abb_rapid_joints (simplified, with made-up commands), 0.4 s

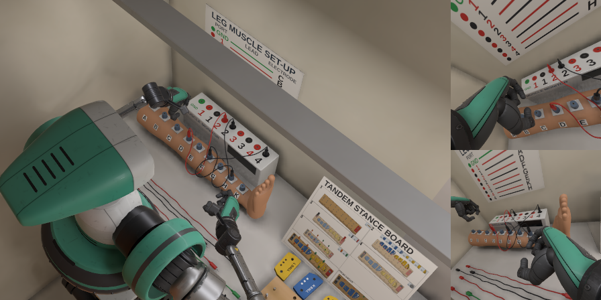R joints 28 65 -73 129 -7 -21 126, 339 -27 1010, 0 82 -57, 100 1 0, 12, tips 17 28 107, 17 66 108, 7 44 74, -10 40 66, -21 39 59. L joints 11 35 -9 120 17 -85 36, 476 281 1057, 6 0 -100, -97 -25 -6, 11, tips 18 -28 107, 18 -66 107, 6 -44 74, -10 -40 66, -22 -40 59. Torso joints 417. Base. Camera -256 -584 2420, 44 38 -81, 71 -70 6
T_ROB_R: MoveAbsJ [28.0,64.7,-73.0,128.6,-7.2,-20.8,125.7], v10, fine, tool0;
T_ROB_R: g_MoveTo 11.9;
T_ROB_R: Set_thumb [17.1,27.9,106.5];
T_ROB_R: Set_index [17.4,65.7,107.8];
T_ROB_R: Set_middle [6.6,43.8,73.9];
T_ROB_R: Set_ring [-9.6,39.8,65.7];
T_ROB_R: Set_little [-21.0,38.9,59.3];
T_ROB_L: MoveAbsJ [10.5,35.5,-9.0,119.5,17.5,-85.4,36.1], v10, fine, tool0;
T_ROB_L: g_MoveTo 11.3;
T_ROB_L: Set_thumb [17.7,-28.5,106.5];
T_ROB_L: Set_index [17.6,-65.9,107.4];
T_ROB_L: Set_middle [6.4,-43.8,74.1];
T_ROB_L: Set_ring [-9.9,-39.8,65.8];
T_ROB_L: Set_little [-21.5,-39.6,59.2];
Set_torso [416.7];
Set_base [0.0,0.0,0.0];

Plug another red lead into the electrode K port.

T_ROB_R: MoveAbsJ [27.9,64.7,-72.9,128.6,-7.3,-20.8,125.8], v10, fine, tool0;
T_ROB_R: g_MoveTo 11.7;
T_ROB_R: Set_thumb [17.0,27.8,106.5];
T_ROB_R: Set_index [17.3,65.2,107.7];
T_ROB_R: Set_middle [6.6,43.7,73.5];
T_ROB_R: Set_ring [-9.7,39.8,65.8];
T_ROB_R: Set_little [-21.0,39.5,58.6];
T_ROB_L: MoveAbsJ [-18.5,41.7,12.1,133.0,28.7,-76.1,28.1], v300, fine, tool0;
T_ROB_L: Set_thumb [17.9,-28.3,106.3];
T_ROB_L: Set_index [17.6,-66.0,107.4];
T_ROB_L: Set_middle [6.2,-43.0,74.8];
T_ROB_L: Set_ring [-10.1,-40.0,65.5];
T_ROB_L: Set_little [-21.2,-39.4,58.6];
